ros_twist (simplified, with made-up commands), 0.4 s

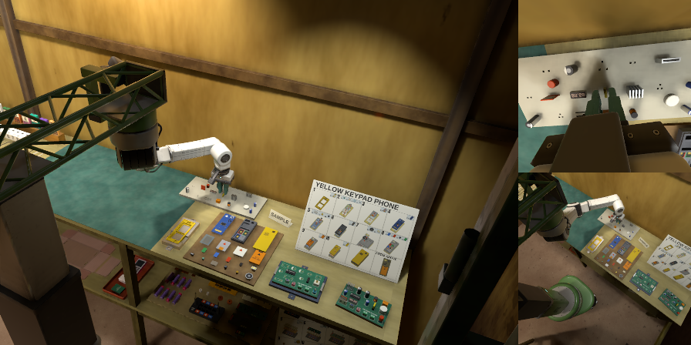R 857 -17 896, 14 2 -99, 13 -99 0, 17. Base. Camera -507 -770 2084, 76 32 -57, 43 -90 7

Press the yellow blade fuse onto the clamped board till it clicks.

twist: {linear: {x: -0.002, y: -0.001, z: -0.028}, angular: {x: 0.00, y: 0.00, z: -0.10}}
gripper: {position: 0.017}
cmd_vel: {linear: {x: 0.000, y: 0.000}, angular: {z: 0.000}}
